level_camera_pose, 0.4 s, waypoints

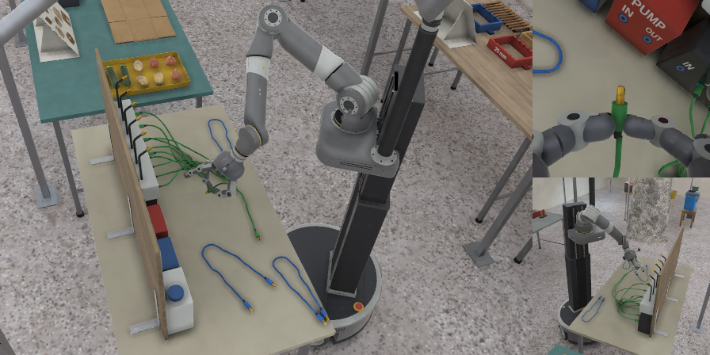R -70 1468 1285, -50 85 -17, -74 -32 59, 6, tips 0 -18 157, 30 95 177, 0 11 160, -30 94 176. Base. Camera 2454, 7 73 68, 100 -9 0
R482867571450585483426468559006t500500500i500500500m500500500r500500500 B500500500

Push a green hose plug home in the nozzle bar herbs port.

R470852581439580499446460574000t500519488m500472480
